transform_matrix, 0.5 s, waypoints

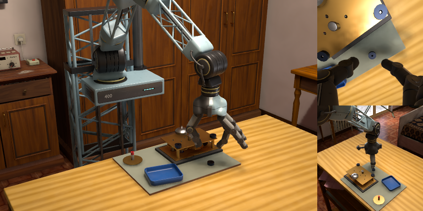R 770 88 93, 1 1 -100, 57 82 1, 49, tips 0 -37 176, 30 117 163, 0 35 178, -30 117 163. Camera 1800 -636 699, -83 43 -35, 46 89 -1
matrix: -0.820 0.572 0.007 0.770 0.572 0.820 0.013 0.088 0.001 0.015 -1.000 0.093; gripper: 0.049; thumb: 0.000 -0.037 0.176; index: 0.030 0.117 0.163; middle: 0.000 0.035 0.178; ring: -0.030 0.117 0.163

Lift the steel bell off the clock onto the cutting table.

matrix: -0.002 1.000 0.003 0.707 1.000 0.002 0.010 0.084 0.010 0.003 -1.000 0.120; gripper: 0.057; thumb: 0.000 -0.041 0.175; index: 0.030 0.126 0.156; middle: 0.000 0.039 0.178; ring: -0.030 0.126 0.156
